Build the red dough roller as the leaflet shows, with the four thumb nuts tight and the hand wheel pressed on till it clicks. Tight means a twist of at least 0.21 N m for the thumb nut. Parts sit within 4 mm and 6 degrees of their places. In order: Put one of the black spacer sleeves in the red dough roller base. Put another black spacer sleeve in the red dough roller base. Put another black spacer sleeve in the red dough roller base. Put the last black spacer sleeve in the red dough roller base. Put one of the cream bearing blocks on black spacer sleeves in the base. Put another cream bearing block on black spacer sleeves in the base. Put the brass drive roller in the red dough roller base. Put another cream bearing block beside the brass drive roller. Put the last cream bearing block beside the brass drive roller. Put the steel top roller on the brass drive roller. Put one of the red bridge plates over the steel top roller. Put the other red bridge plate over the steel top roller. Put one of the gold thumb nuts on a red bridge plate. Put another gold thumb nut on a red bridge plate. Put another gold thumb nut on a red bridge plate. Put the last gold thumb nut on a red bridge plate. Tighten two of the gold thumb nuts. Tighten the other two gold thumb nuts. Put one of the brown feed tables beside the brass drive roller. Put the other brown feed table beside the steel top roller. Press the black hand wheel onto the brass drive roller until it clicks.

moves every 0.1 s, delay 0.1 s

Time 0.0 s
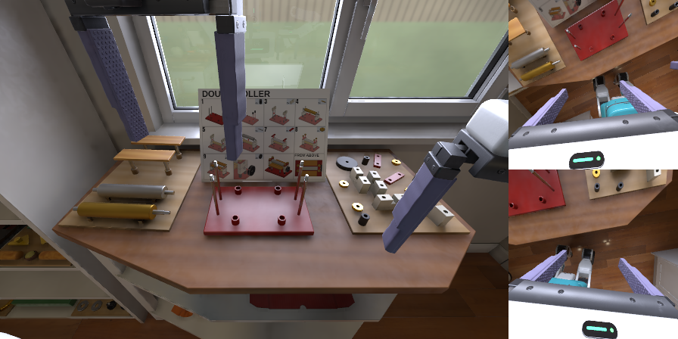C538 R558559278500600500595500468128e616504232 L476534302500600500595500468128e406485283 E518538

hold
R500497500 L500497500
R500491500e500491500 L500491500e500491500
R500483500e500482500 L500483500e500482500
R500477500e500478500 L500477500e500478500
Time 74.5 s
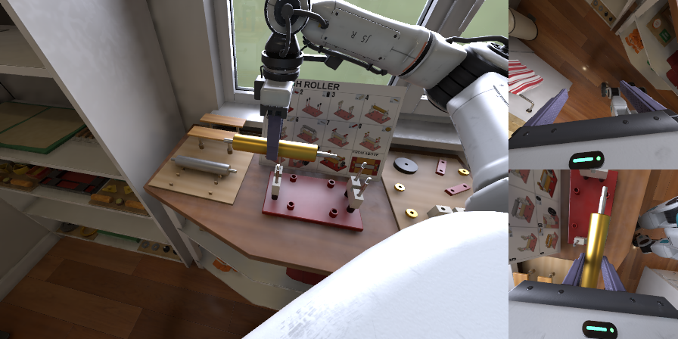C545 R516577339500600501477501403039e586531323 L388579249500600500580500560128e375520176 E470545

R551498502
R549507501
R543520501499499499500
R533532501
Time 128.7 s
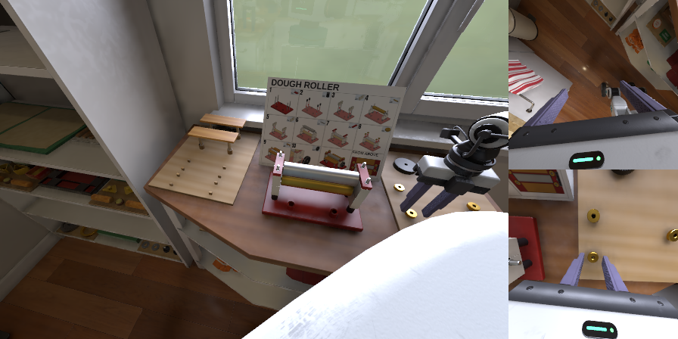C545 R611622324500600500595500469044e631537253 L389580249500600500580500560128e375520176 E470545

R500511500
R500506500
hold
hold
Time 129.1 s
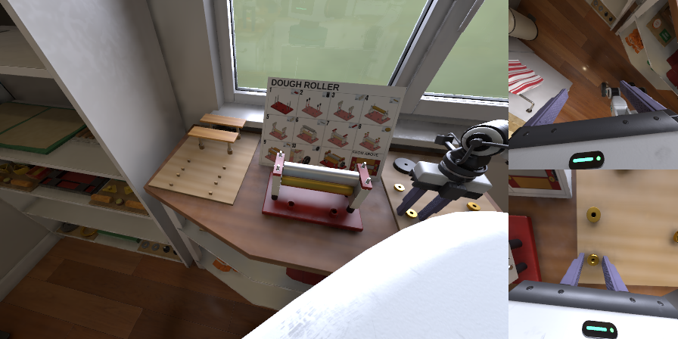C545 R611625324500600500595500469044e631537254 L389580249500600500580500560128e375520176 E470545

hold
R500500500500500500460
R500500500500500500460
R500500500500500500460
R500500500500500500460
R500500500500500500474
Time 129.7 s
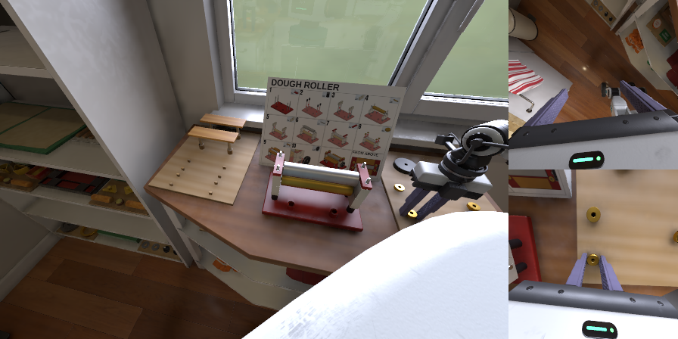C545 R611625324500600500595500469026e631537254 L389580249500600500580500560128e375520176 E470545

hold
R499492500
R498478501e500502496
R494466502
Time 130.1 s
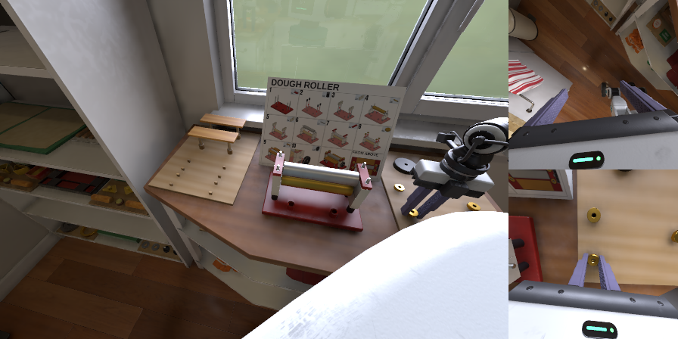C545 R611622324500600500595500469026e631537254 L389580249500600500580500560128e375520176 E470545

R487460505
R480459508
R473462512e499500522
R467467514e498503529
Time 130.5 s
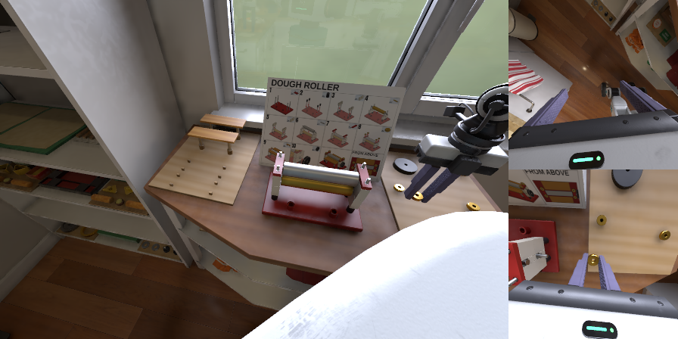C545 R604605327500600501595500469026e631536255 L389580249500600500580500560128e375520176 E470545

R464471515e496502534
R462473516e494501537
R460475516e491502541
R461479516
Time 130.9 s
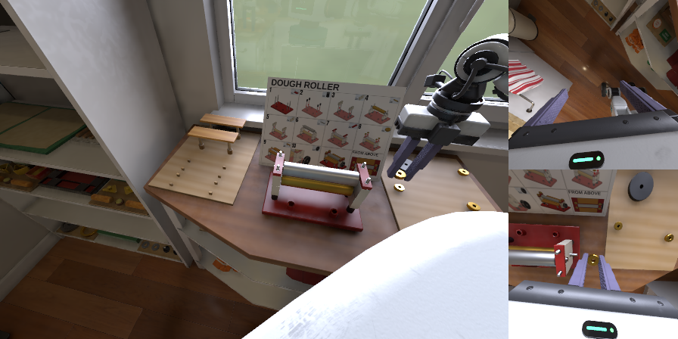C545 R588592334500600500595500469026e629537269 L389580249500600500580500560128e375520176 E470545

R464483515
R470489513
R477498510
R486503506
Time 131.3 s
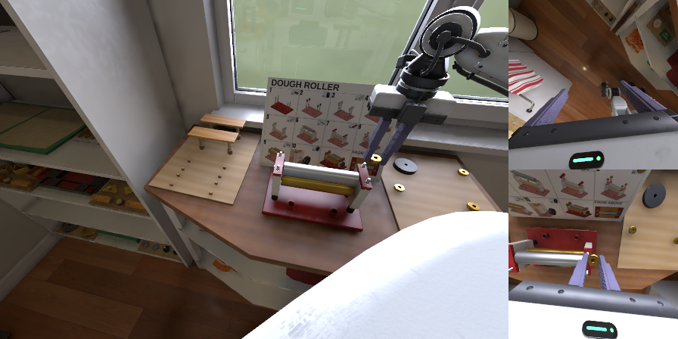C545 R572586340500600500595500469026e623537288 L389580249500600500580500560128e375520176 E470545

R494502502
hold
hold
hold
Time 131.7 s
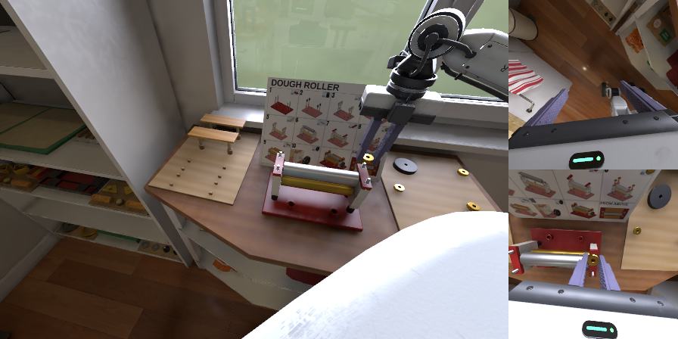C545 R571586341500600500595500469026e622537289 L389580249500600500580500560128e375520176 E470545

R501503501
R501505501
R501506500
R500507500
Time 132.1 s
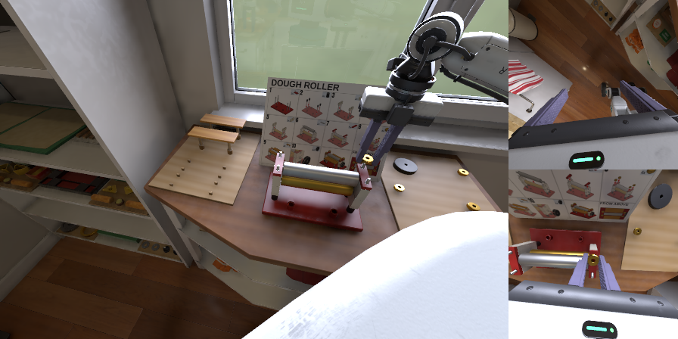C545 R571588341500600500595500469026e622537289 L389580249500600500580500560128e375520176 E470545

R500508500
R500508500
R500505500
hold
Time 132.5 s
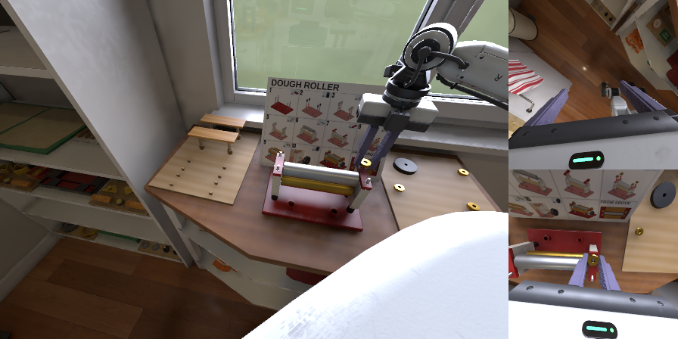C545 R571591341500600500595500469026e623537288 L389580249500600500580500560128e375520176 E470545

hold
R500501500500500499518
hold
hold
hold
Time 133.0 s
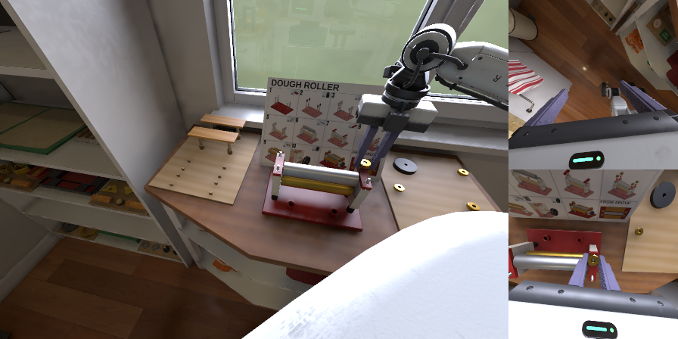C545 R571591341501600500595500469026e623537288 L389580249500600500580500560128e375520176 E470545

R500500500
hold
R501498500
R506488501500501500500
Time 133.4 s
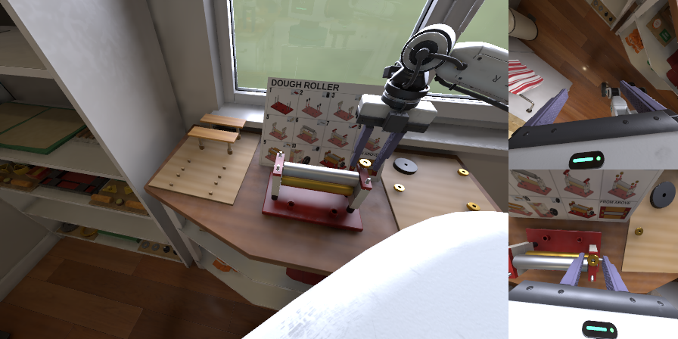C545 R571591341501600500595499469044e623537288 L389580249500600500580500560128e375520176 E470545

R514480503500503501500
R530488505498507501500
R544501507497511501500
R549510508496514502500
